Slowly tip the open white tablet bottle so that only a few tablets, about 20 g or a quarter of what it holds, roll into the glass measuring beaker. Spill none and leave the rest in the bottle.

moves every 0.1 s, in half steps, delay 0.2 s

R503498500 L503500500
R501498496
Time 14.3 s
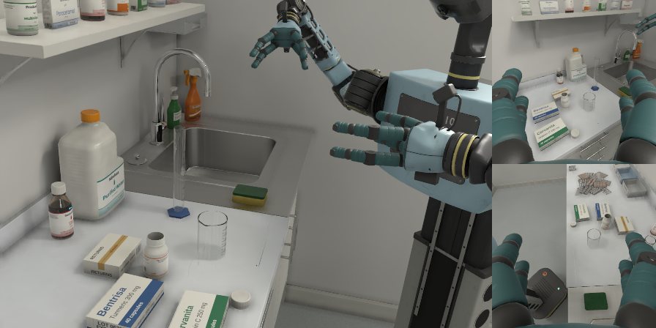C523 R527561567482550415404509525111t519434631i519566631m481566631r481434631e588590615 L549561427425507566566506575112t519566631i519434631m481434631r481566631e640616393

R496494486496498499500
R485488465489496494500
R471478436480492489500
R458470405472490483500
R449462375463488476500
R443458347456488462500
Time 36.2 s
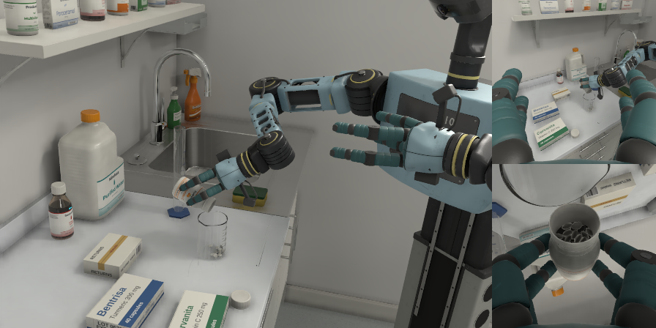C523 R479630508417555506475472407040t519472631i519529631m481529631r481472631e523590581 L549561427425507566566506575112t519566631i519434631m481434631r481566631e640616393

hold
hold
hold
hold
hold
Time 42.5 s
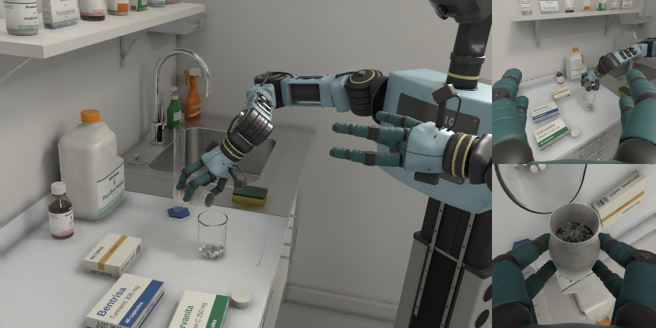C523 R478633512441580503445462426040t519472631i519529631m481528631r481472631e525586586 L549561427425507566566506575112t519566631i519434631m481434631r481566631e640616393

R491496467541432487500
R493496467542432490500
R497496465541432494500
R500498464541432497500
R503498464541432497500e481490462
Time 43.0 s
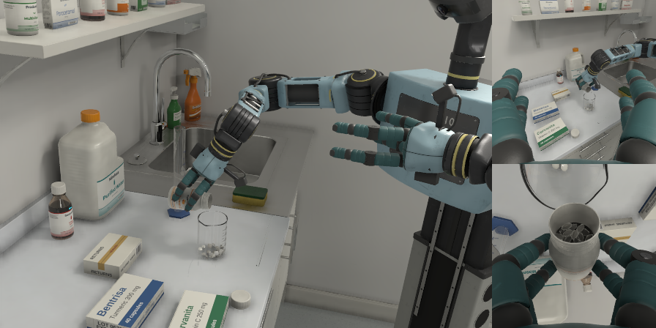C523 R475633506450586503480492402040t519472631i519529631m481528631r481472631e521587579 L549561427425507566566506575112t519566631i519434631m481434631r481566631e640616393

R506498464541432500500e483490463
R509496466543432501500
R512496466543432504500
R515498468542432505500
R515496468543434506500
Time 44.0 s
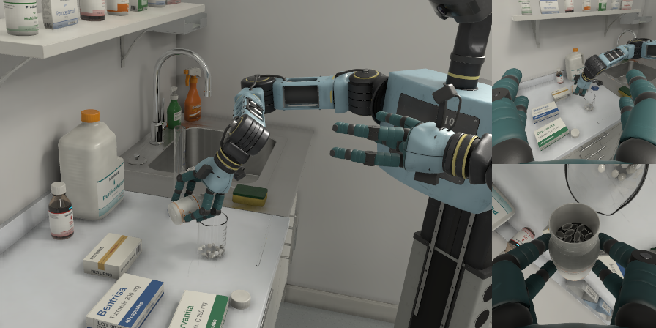C523 R478632493443582505560546434040t519472631i519529631m481528631r481472631e516585566 L549561427425507566566506575112t519566631i519434631m481434631r481566631e640616393

R522494485551444523500
R520494488553446527500
R517494491553450530500
R517496495556454532500e493488467
R515494497558456533500
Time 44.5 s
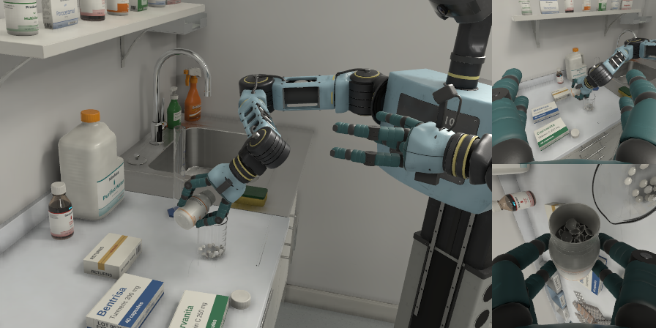C523 R481631489430571507569569480040t519472631i519529631m481528631r481472631e515584562 L549561427425507566566506575112t519566631i519434631m481434631r481566631e640616393

R513488500559458532500
R509480502562460529500
R505474504565462524500
R499470504566462520500
R489470501568460511500
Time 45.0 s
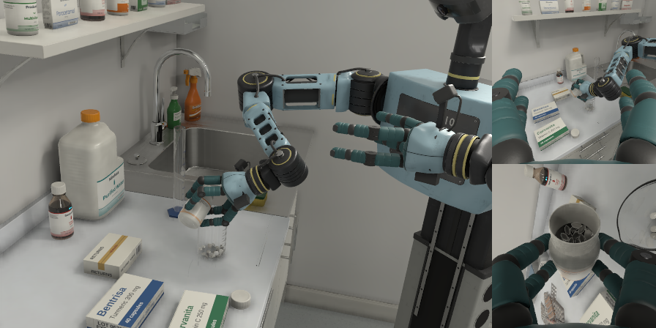C523 R483629488415552507552581529040t519472631i519529631m481528631r481472631e513581556 L549561427425507566566506575112t519566631i519434631m481434631r481566631e640616393

R478472495567460502500
R466480488566458494500
R455488482566458488500
R446500478564456484500
R440514475564456484500
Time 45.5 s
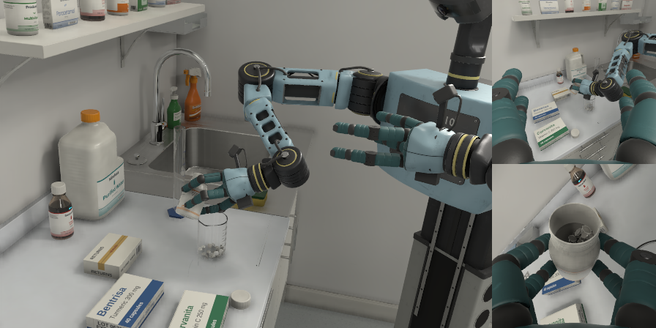C523 R480624488410543504532560573040t519472631i519529631m481528631r481472631e513575555 L549561427425507566566506575112t519566631i519434631m481434631r481566631e640616393

R436534472565456483500
R433554472562458483500
R442580474552464486500e497508452
R454602481542470490500
R472610488526480493500
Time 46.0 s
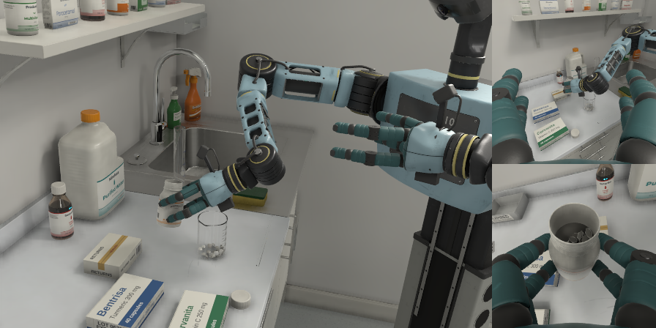C523 R469629482414552500512520597040t519472631i519529631m481528631r481472631e513570553 L549561427425507566566506575112t519566631i519434631m481434631r481566631e640616393

R487608494
R496596499
R502582501501498498500
R503564502
R504546501
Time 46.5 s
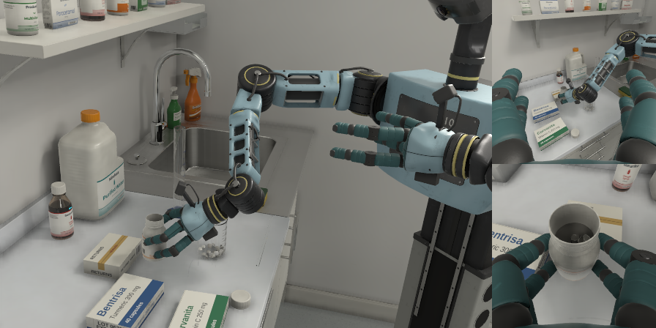C523 R462648480417556499499500600040t519472631i519529631m481528631r481472631e513576545 L549561427425507566566506575112t519566631i519434631m481434631r481566631e640616393

hold
hold
R503504502
hold
hold
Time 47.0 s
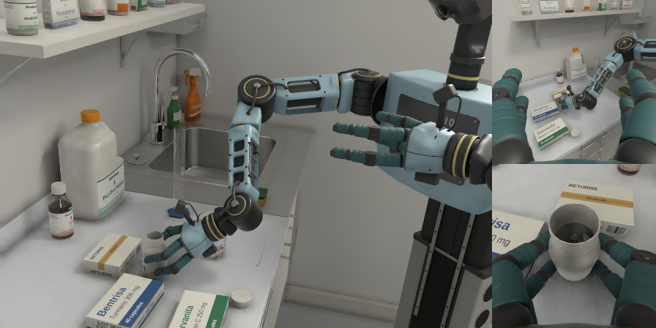C523 R462657479417556499499500600040t519472631i519529631m481528631r481472631e513582542 L549561427425507566566506575112t519566631i519434631m481434631r481566631e640616393

hold
hold
Rt500509498i500484496m500485496r500515496
Rt500499500i500496499m500496499r500503499
Rt500489500i500509500m500509500r500490500
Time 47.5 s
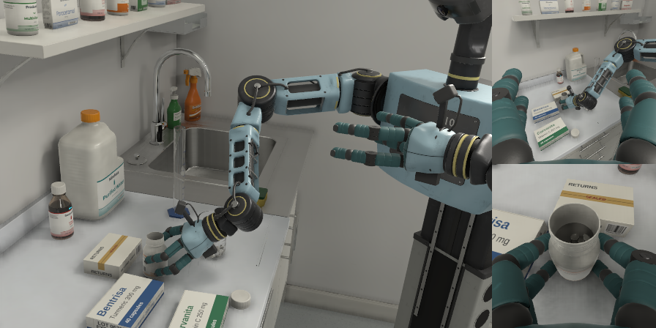C523 R462658480417556499499500600040t519472631i519529631m481528631r481472631e513582542 L550561427425507566566506575112t519566631i519434631m481434631r481566631e640616393

Rt500486500i500513500m500514500r500486500
Rt500487500i500515500m500515500r500485500
Rt500493500i500509500m500509500r500491500
Rt500498500i500504500r500497500
hold
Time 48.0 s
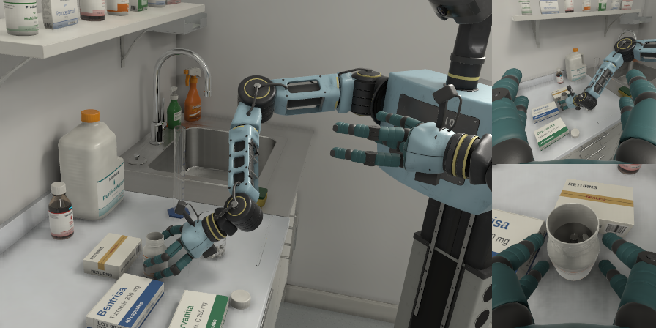C523 R462658480417556499499500600067t519458631i519541631m481541631r481459631e513582542 L549561427425507566566506575112t519566631i519434631m481434631r481566631e640616393

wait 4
R504492501
R510478500
R517458501500498503500
R524438499
R534424499
R540416498500500503500
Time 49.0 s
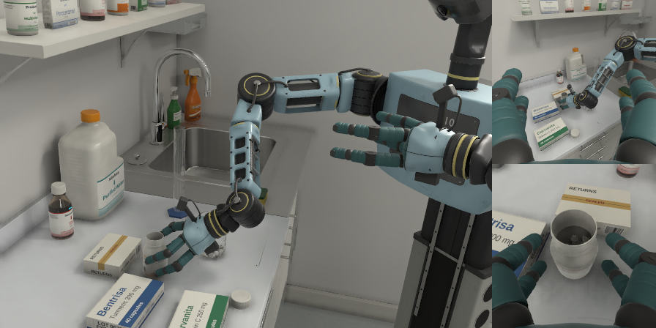C523 R464654479417556498498500600069t519457631i519543631m481543631r481457631e513580543 L549561427425507566566506575112t519566631i519434631m481434631r481566631e640616393

R546414501
R552414503500500503500
R555418505
R555422505
R551432507
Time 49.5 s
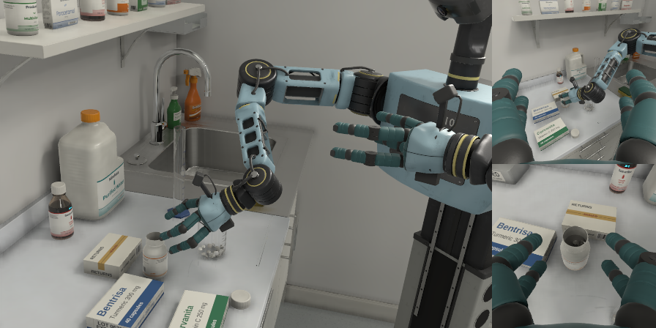C523 R472638479416555498497500600069t519457631i519543631m481543631r481457631e513573547 L549561427425507566566506575112t519566631i519434631m481434631r481566631e640616393

R545440505
R537452504
R530462504
R522474505
hold
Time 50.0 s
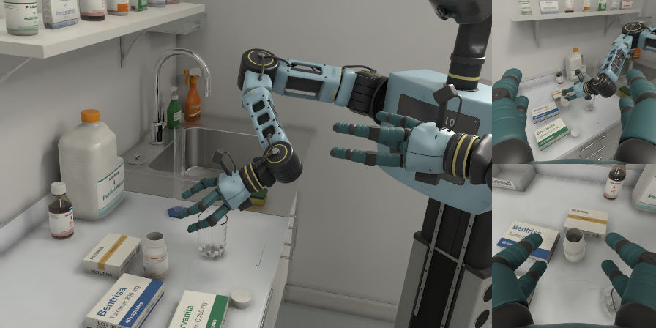C523 R480626480416554498497500600069t519457631i519543631m481543631r481457631e513567550 L550561427425507566566506575112t519566631i519434631m481434631r481566631e640616393

hold
hold
hold
hold
hold
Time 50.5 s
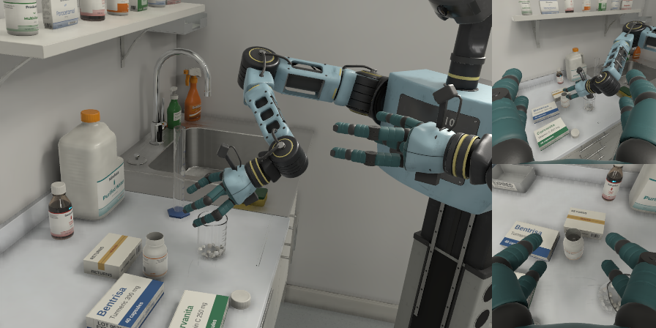C523 R482624480416554498498500600069t519457631i519543631m481543631r481457631e513565551 L549561427425507566566506575112t519566631i519434631m481434631r481566631e640616393

hold
hold
hold
hold
hold
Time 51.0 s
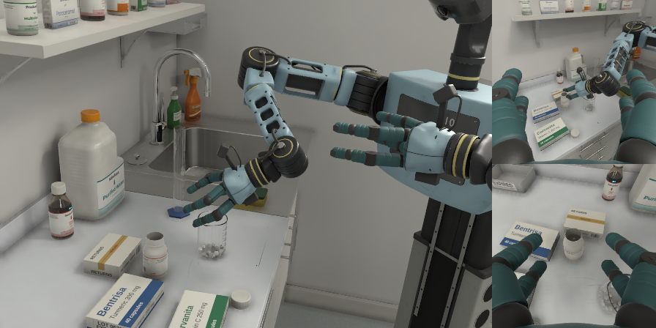C523 R482624480416554498498500600069t519457631i519543631m481543631r481457631e513565551 L550561427425507566566506575112t519566631i519434631m481434631r481566631e640616393

R502498501
done
